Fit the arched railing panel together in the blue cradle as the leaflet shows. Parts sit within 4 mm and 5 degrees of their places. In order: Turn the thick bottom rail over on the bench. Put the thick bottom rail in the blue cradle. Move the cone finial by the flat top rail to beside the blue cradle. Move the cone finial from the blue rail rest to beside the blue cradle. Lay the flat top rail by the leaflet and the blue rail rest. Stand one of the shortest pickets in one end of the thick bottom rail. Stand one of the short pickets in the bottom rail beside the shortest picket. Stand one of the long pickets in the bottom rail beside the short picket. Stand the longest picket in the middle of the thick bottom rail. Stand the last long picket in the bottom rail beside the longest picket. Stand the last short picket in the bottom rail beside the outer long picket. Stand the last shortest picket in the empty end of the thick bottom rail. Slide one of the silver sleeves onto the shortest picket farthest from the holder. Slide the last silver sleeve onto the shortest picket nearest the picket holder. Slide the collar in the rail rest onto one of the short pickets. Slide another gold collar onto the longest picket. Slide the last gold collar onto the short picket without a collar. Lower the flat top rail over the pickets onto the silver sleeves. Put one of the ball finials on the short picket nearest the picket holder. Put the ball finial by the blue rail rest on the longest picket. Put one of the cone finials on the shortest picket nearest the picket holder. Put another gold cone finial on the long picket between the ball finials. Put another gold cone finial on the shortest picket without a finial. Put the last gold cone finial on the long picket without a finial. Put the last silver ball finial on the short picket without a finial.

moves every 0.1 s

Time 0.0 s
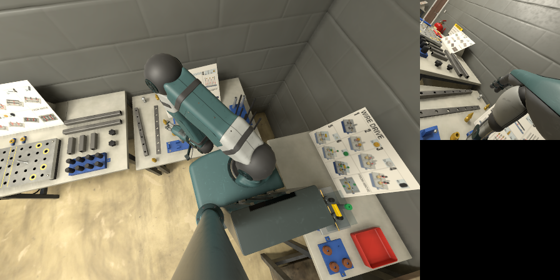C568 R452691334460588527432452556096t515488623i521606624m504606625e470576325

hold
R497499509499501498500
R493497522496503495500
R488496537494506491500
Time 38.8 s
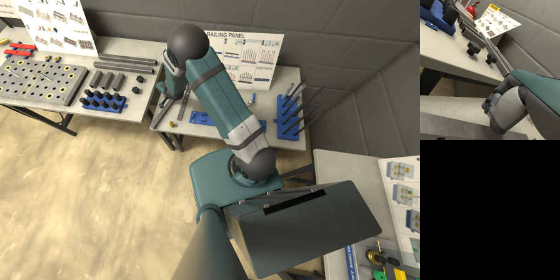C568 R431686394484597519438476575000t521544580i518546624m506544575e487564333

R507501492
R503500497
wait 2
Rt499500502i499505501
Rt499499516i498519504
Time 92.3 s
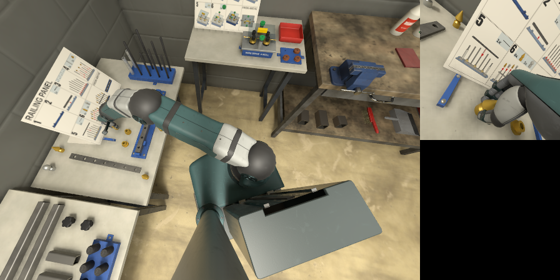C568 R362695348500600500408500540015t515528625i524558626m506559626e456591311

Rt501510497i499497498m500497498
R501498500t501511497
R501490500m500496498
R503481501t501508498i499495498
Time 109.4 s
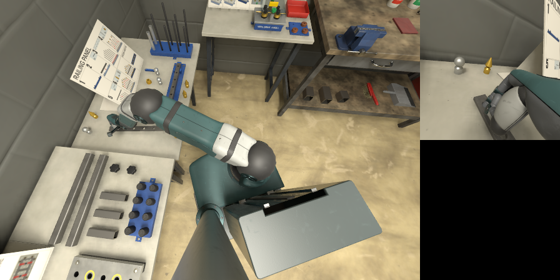C568 R362699346458589484436484575000t521544580i517547624m506543574e457591312

R519500486i501495498
R518500488i501495498
R515500491500500500500i500498499
R513499492i500501500
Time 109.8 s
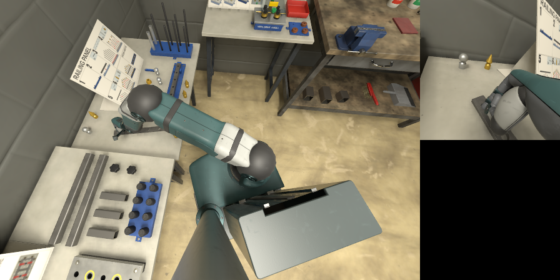C568 R368700342458589483436484575000t521544580i518543623m506543574e458586311

R514499492
R519499490i500501500
R523500489i499501501
R528500487i499502501
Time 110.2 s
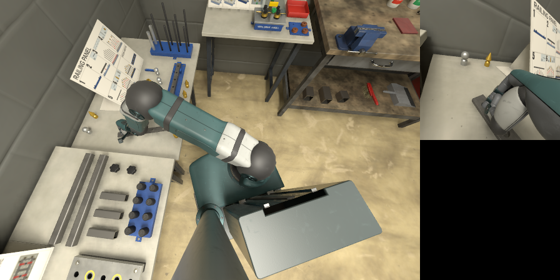C568 R376699338458589483436484575000t521544580i517547624m506543574e459582310

R530500487
R529500488i500498499
R525500490i501496498
R519500492
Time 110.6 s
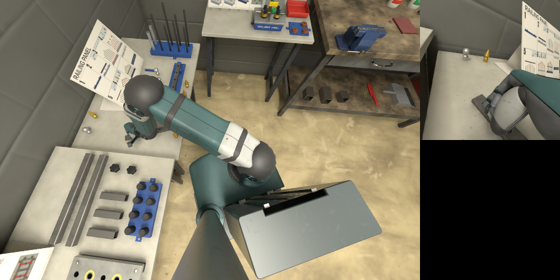C568 R388699333458589483436484575000t521544580i517548624m506543574e461577310

R513500494i500496499
R507499497i500498499
R502498499i500496498
R501494500i501496498
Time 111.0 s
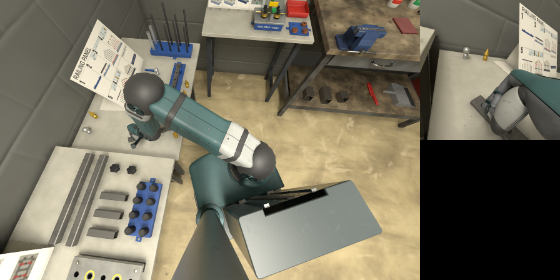C568 R391699332458589483436484575000t521544580i518546624m506543574e462575309

R501490500i500498498
R500486500
R499485500i500502501
R499489500
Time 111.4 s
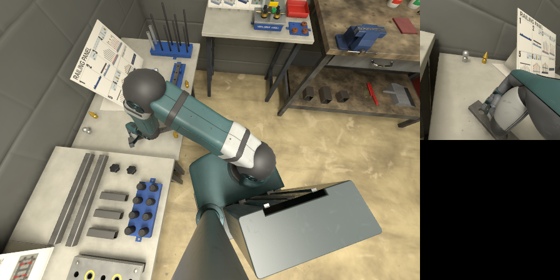C568 R391695332458589483436484575000t521543581i518543623m506543574e463571309

hold
Ri499502501
Ri499502501
Ri499503501
Rt500501508i499510503
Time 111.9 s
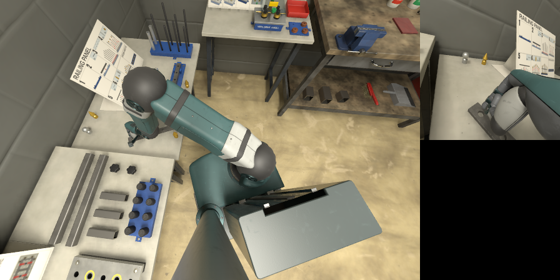C568 R391693332458589483436484575000t521544580i517547624m506543574e464570308

Rt498493528i497528505
Rt496470542i498544502
Rt495451535i499543499
Rt496452516i500531496
